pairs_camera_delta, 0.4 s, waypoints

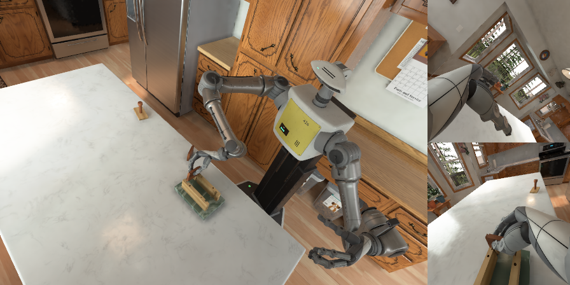R -94 137 1080, -56 82 6, -75 -54 39, 7, tips 17 41 134, 26 64 134, 7 65 133, -11 80 132. L 306 262 658, -87 -43 24, 46 -55 69, 104, tips 9 10 133, 25 -112 135, 7 -113 135, -11 -113 131. Base. Camera 1959, 18 -66 -73

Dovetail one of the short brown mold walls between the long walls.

R: position x=-1 y=+3 z=+4 rotation rx=+0.0 ry=-0.1 rz=-0.2 grip=-7 thumb thumb_x=+3 thumb_y=+14 thumb_z=-5 index index_x=-1 index_y=-7 index_z=-3 middle middle_x=-1 middle_y=-7 middle_z=-3 | L: position x=+0 y=+0 z=+0 rotation rx=-0.1 ry=+0.0 rz=+0.0 | base forward=+0 left=+0 turn_left=+0.0
